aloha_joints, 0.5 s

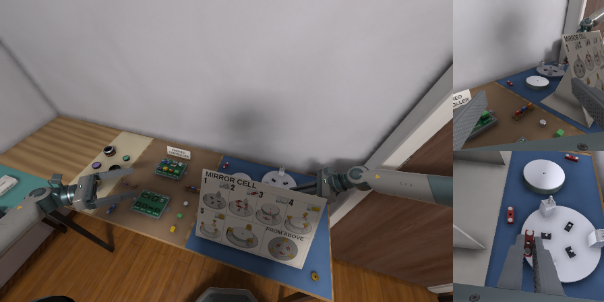R joints 66 58 -108 94 -53 26 -76, 559 -258 851, 18 66 -73, 96 -27 -1, 13. L joints -8 55 -5 88 -39 61 -87, 503 378 971, 43 -89 -16, -86 -46 22, 128. Torso joints 846. Base. Camera 133 4 1570, 67 3 -74, 5 -100 0
[-0.147, 0.960, -0.086, 1.544, -0.674, 1.070, -1.525, 1.00, 1.153, 1.017, -1.880, 1.635, -0.929, 0.445, -1.319, 0.10, 0.846, 0.000, 0.000, 0.000]

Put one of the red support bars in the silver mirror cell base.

[-0.150, 0.961, -0.083, 1.546, -0.672, 1.070, -1.526, 1.00, 1.083, 0.863, -1.812, 1.425, -0.854, 0.491, -1.417, 0.00, 0.846, 0.000, 0.000, 0.000]
